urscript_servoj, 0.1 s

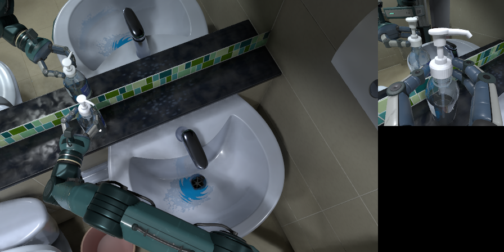R joints 39 -35 78 64 81 -74 53, 624 -332 1018, 23 -97 -12, -97 -23 0, 30, tips 0 -22 122, 10 22 123, -10 22 123. Torso joints 772. Camera 263 -39 1947, 8 -36 -93, -94 -34 5
servoj([0.6787, -0.6163, 1.3632, 1.1199, 1.4103, -1.2985, 0.9200])
rq_move(184)
set_thumb([0.000, -0.022, 0.122])
set_index([0.010, 0.022, 0.123])
set_middle([-0.010, 0.022, 0.123])
set_torso([0.772])

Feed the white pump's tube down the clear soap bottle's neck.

servoj([0.6655, -0.6019, 1.4086, 1.0832, 1.3784, -1.3365, 0.9361])
rq_move(220)
set_thumb([0.000, -0.012, 0.119])
set_index([0.010, 0.014, 0.121])
set_middle([-0.010, 0.015, 0.121])
